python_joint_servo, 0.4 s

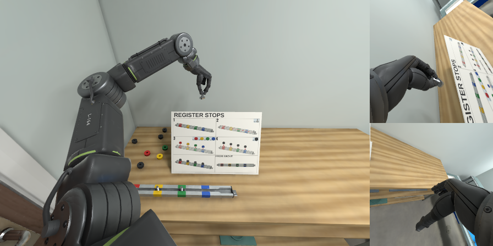R joints 154 75 -126 125 -89 78 -132, 436 -295 312, 0 0 -100, 100 0 0, 81, tips 13 -10 103, 18 89 104, 3 90 105, -11 90 102, -24 88 86. L joints 132 66 -109 83 107 -75 -6, 539 384 352, 0 1 -100, -92 38 0, 1, tips 13 -33 105, 20 -47 106, 5 -47 106, -9 -36 48, -18 -34 44. Torso joints 681. Base. Camera 115 63 549, 58 59 -57, 71 -70 0
right.servo_j([2.688, 1.301, -2.191, 2.173, -1.562, 1.368, -2.309])
right.gripper.move(0.081)
right.move_thumb(0.013, -0.010, 0.103)
right.move_index(0.018, 0.089, 0.104)
right.move_middle(0.003, 0.090, 0.105)
right.move_ring(-0.011, 0.090, 0.102)
right.move_little(-0.024, 0.088, 0.086)
left.servo_j([2.306, 1.154, -1.899, 1.444, 1.871, -1.309, -0.107])
left.gripper.move(0.001)
left.move_thumb(0.013, -0.033, 0.105)
left.move_index(0.020, -0.047, 0.106)
left.move_middle(0.005, -0.047, 0.106)
left.move_ring(-0.009, -0.036, 0.048)
left.move_little(-0.018, -0.034, 0.044)
torso.move(0.681)
base.move(0.000, 0.000, 0.000)

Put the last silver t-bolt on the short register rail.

left.servo_j([2.267, 1.146, -1.930, 1.833, 1.781, -1.136, 0.205])
left.gripper.move(0.000)
left.move_thumb(0.013, -0.040, 0.102)
left.move_index(0.019, -0.043, 0.104)
left.move_middle(0.005, -0.042, 0.104)
left.move_little(-0.018, -0.034, 0.045)
